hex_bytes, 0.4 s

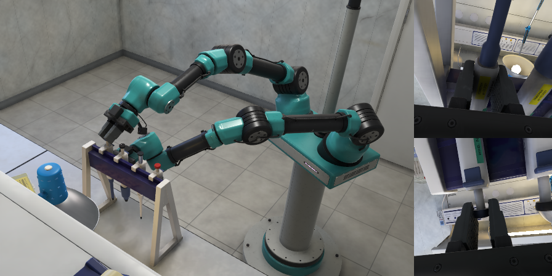R -282 778 1108, -55 53 -64, 76 -1 -65, 17. L -282 917 1109, -58 -1 -82, 82 0 -58, 24. Camera 1118, 2 57 82, 100 -4 0

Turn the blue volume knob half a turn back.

7FE804800A4B7FA96BFFF800801800800800800FFF
